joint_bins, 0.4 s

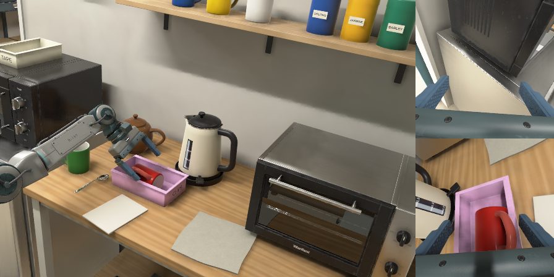R joints 25 19 78 -22 -82 -87, 666 -536 956, 28 -65 -71, -93 1 -37, 105. L joints 16 48 62 -73 72 -81, 617 546 990, 57 -68 -47, -75 -66 4, 110. Torso joints 880. Camera -279 -1211 1649, 80 39 -45, 48 -87 10

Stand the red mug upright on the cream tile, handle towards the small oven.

129 129 124 128 131 129 246 128 128 128 128 128 128 255 128
